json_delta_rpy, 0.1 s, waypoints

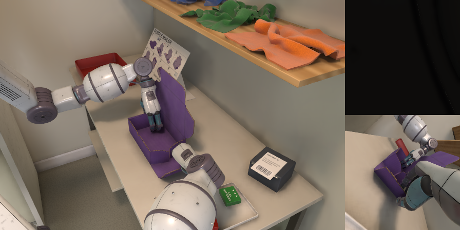R 636 -87 49, 41 34 -85, -12 94 32, 20, tips 21 38 153, 30 79 154, 6 78 155. L 624 240 29, 4 16 -99, 1 99 16, 50, tips 21 -23 153, 30 -92 155, 6 -93 154. Base. Camera 264 -706 779, 36 73 -58, 89 -45 -1

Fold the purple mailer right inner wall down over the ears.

{"right": {"position": {"x": 0.7, "y": 0.5, "z": -0.7}, "rotation": {"roll": -0.5, "pitch": -0.2, "yaw": 0.0}, "grip": 0.07, "thumb": {"thumb_x": 0.1, "thumb_y": 5.3, "thumb_z": 0.0}, "index": {"index_x": 0.0, "index_y": -6.7, "index_z": 0.0}, "middle": {"middle_x": 0.0, "middle_y": -8.3, "middle_z": 0.0}}, "left": {"position": {"x": -0.9, "y": 1.8, "z": -7.8}, "rotation": {"roll": 1.1, "pitch": 0.0, "yaw": -0.2}, "grip": 0.43, "thumb": {"thumb_x": 0.0, "thumb_y": 1.1, "thumb_z": 0.5}, "index": {"index_x": 1.0, "index_y": -3.0, "index_z": 0.8}, "middle": {"middle_x": 0.0, "middle_y": -0.1, "middle_z": 0.0}}, "base": {"forward": -0.1, "left": -0.4, "turn_left": 0.0}}
